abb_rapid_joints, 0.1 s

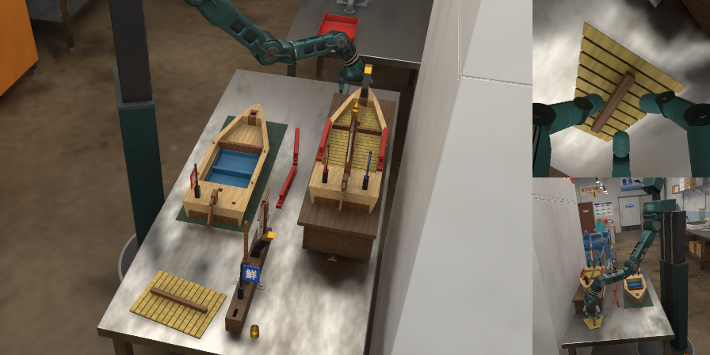R joints -12 37 55 -19 -57 -150, 632 82 52, -1 0 -100, -97 23 1, 43, tips 0 -30 152, 26 15 152, -26 15 153. Torso joints 727. Base. Camera -146 -1732 1294, 20 74 -64, 97 -23 2
MoveAbsJ [-11.5,36.7,55.4,-18.9,-56.7,-149.8], vmax, fine, tool0;
g_MoveTo 43.3;
Set_thumb [0.0,-29.9,152.4];
Set_index [25.8,14.9,152.2];
Set_middle [-26.1,15.1,152.8];
Set_torso [727.2];
Set_base [0.0,0.0,0.0];

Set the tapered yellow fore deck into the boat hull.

MoveAbsJ [-11.4,36.3,55.7,-18.9,-56.3,-149.7], vmax, fine, tool0;
g_MoveTo 43.4;
Set_thumb [0.0,-30.3,152.7];
Set_index [25.5,14.8,152.1];
Set_middle [-26.3,14.6,152.8];
